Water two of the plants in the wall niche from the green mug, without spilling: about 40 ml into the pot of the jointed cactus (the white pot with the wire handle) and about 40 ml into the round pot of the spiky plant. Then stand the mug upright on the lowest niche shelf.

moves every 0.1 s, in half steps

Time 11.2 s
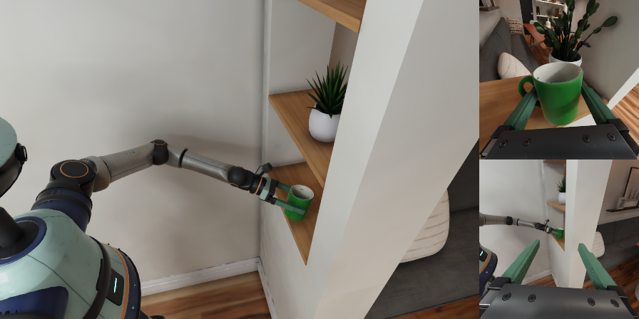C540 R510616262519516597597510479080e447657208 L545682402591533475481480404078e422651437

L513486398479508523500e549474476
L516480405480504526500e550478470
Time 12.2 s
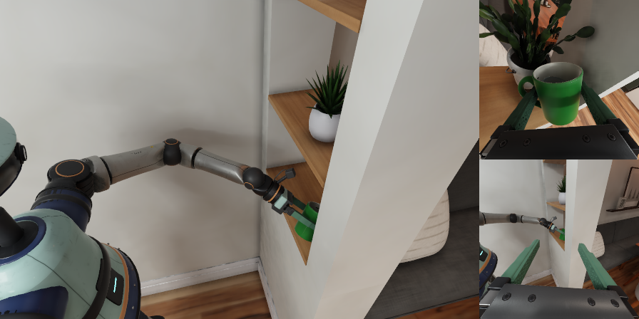C540 R510616262519516597597510479080e447657208 L551676380581548466487459410078e437643427

hold
hold
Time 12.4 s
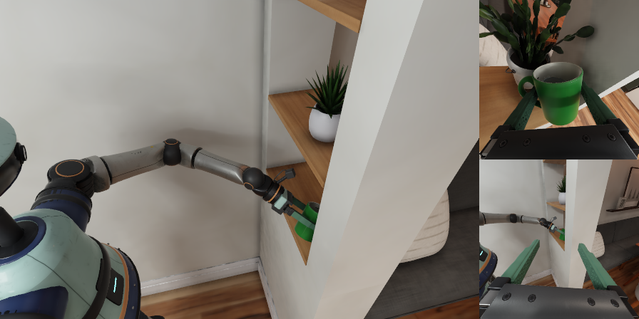C540 R510616262519516597597510479080e447657208 L551677380581548466487459410078e437643427

hold
hold
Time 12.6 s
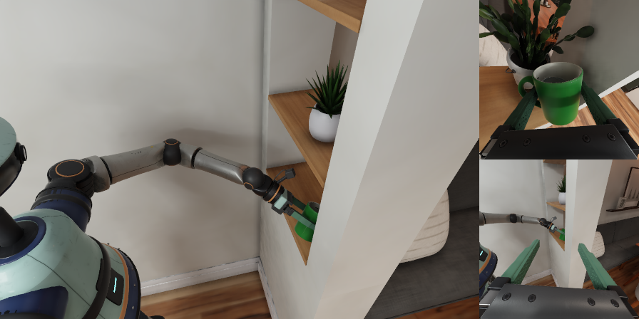C540 R510616262519516597597510479080e447657208 L551677380581548466487459410078e437643427

hold
L504496502498498504500
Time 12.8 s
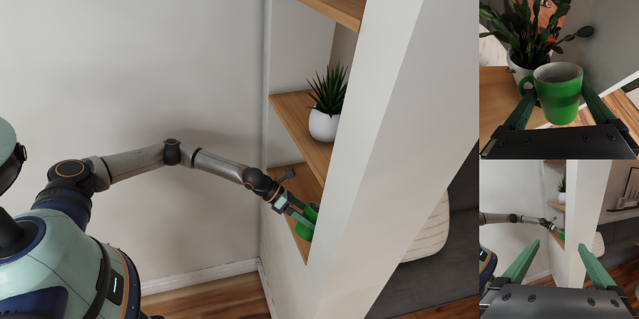C540 R510616262519516597597510479080e447657208 L551677380581548466487459410078e437643427

L507496504496498507500
L514492503494498512500
